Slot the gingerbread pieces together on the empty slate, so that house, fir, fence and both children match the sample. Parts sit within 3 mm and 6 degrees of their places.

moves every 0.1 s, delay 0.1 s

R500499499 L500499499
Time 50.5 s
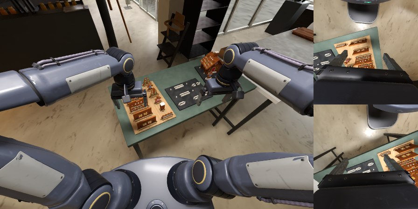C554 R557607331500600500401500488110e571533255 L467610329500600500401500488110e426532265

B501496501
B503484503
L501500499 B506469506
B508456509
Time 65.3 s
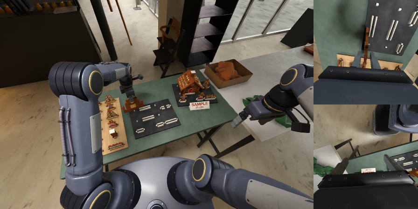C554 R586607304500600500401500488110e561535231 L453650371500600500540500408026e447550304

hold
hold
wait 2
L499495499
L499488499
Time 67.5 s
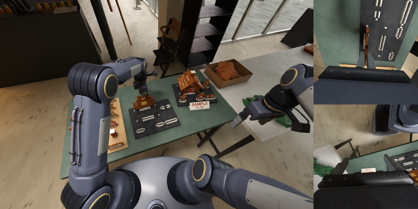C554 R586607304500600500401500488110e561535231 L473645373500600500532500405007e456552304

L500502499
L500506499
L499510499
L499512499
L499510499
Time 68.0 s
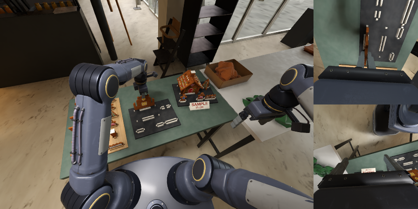C554 R586607304500600500401500488110e561535231 L473647373500600500532500405007e457553305

L499508499
L499504499
hold
hold
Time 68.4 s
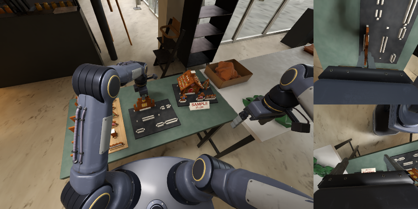C554 R586607304500600500401500488110e561535231 L473650373500600500532500405007e457554307

L499501499500500500515
hold
hold
hold
hold
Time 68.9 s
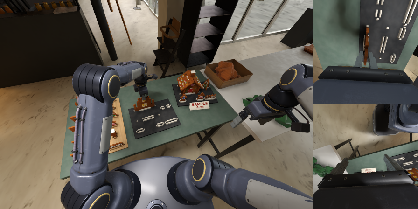C554 R586607304500600500401500488110e561535231 L473651373500600500532500405022e457554307

hold
hold
L500493499
L500486499
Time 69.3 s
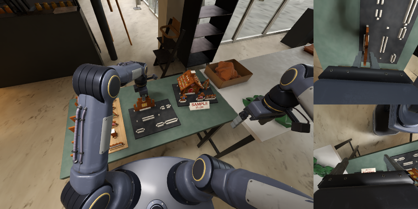C554 R586607304500600500401500488110e561535231 L473651373500600500532500405022e457554307

L499476499
L498469499500500500504
L492469499
L483476499
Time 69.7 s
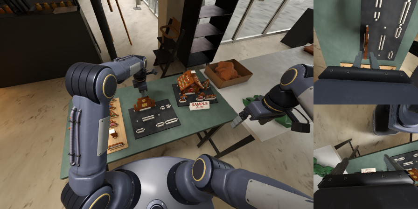C554 R586607304500600500401500488110e561535231 L473640373500600500532500405022e456551304

L467484500
L454489501
L446492501
L445494501
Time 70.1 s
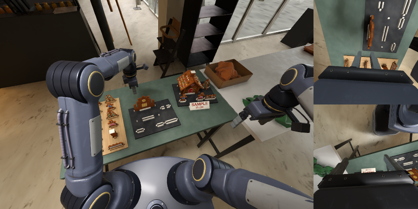C554 R586607304500600500401500488110e561535231 L458634374500600500532500405026e449548301

L445496501
L444496501
L443496501
L444497500
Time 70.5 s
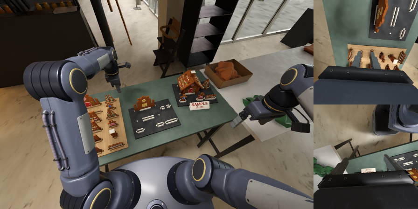C554 R586607304500600500401500488110e561535231 L435632374500600500532500405026e439547300

L445498501
L446498501
L445498501
L445499501
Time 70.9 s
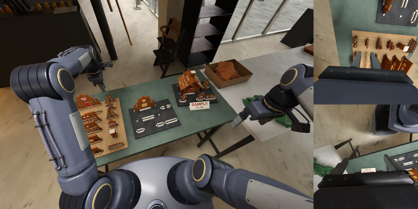C554 R586607304500600500401500488110e561535231 L412631375500600500532500405026e429549302

L444499501
L446500501
L447501501
L447503501
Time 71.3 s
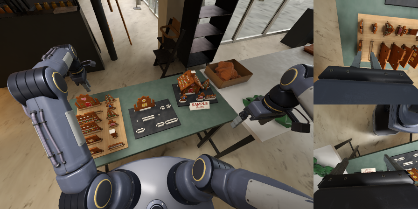C554 R586607304500600500401500488110e561535231 L388631376500600500532500405026e419555305

L455506500
L466510500
L481516500
L494520500
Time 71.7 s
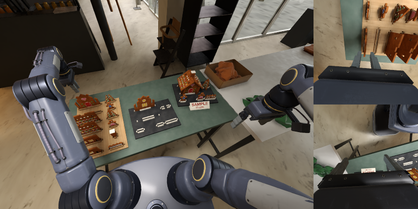C554 R586607304500600500401500488110e561535231 L371635376500600500532500405026e410565308

L500516499
L501510499
L500503499
hold
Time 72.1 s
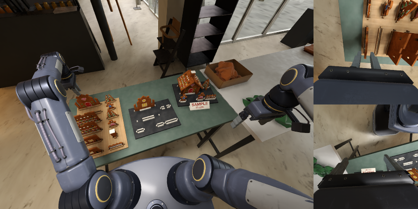C554 R586607304500600500401500488110e561535231 L370641376500600500532500405026e409567310

hold
L501499499
L501500499
L501504499
L500510499
L500516499
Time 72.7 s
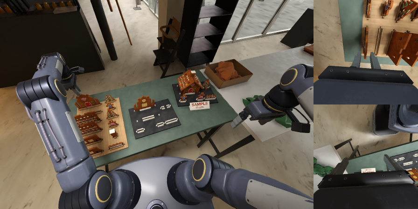C554 R586607304500600500401500488110e561535231 L371642376500600500532500405026e409567310

L501519499
L501516499
L501511499500500499474
L500504499
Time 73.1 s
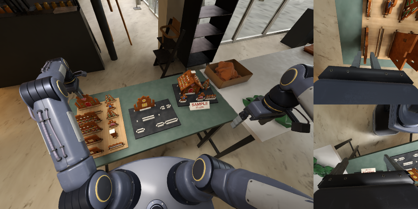C554 R586607304500600500401500488110e561535231 L371649376500600500532500405026e409569311

hold
hold
hold
hold
